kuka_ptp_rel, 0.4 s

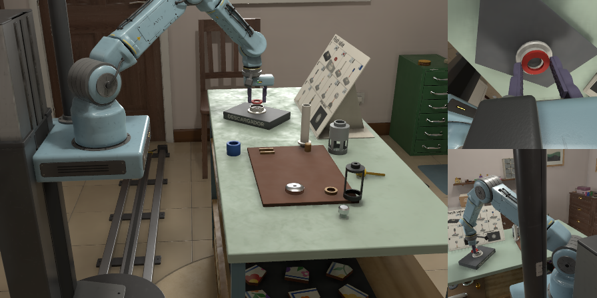R joints -42 52 -9 84 -3 53 -75, 537 357 73, -1 0 -100, 100 0 -1, 41. Torso joints 537. Base. Camera 328 -1369 612, 6 92 -39, 100 -7 -1

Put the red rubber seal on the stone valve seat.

PTP_REL {A1 0.10, A2 -0.26, A3 -0.10, A4 0.87, A5 -0.34, A6 -0.51, A7 -0.31}
GRIP(40.0)
